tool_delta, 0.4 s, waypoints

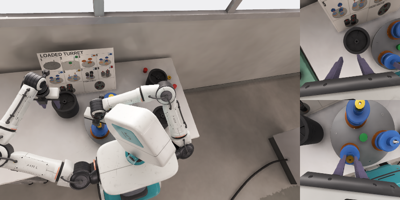R -71 1043 316, 0 100 -1, 97 0 -24, 31. L -322 992 389, -1 100 0, 100 1 8, 57. Base. Camera 1196, 19 89 42, 98 -20 0

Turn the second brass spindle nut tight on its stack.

R499499500500501595488 L500500500 B500500500
